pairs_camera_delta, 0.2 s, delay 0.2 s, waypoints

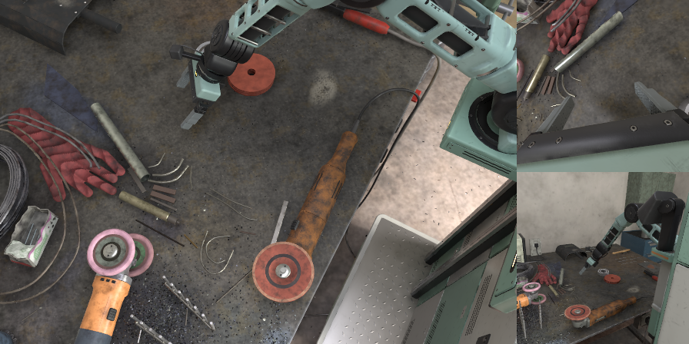R -173 -161 1180, -55 47 70, -15 -87 47, 110. Camera 1096, 1 -43 -90

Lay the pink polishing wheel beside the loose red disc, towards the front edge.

position x=-24 y=+90 z=-44 rotation rx=-1.3 ry=-10.6 rz=-11.3
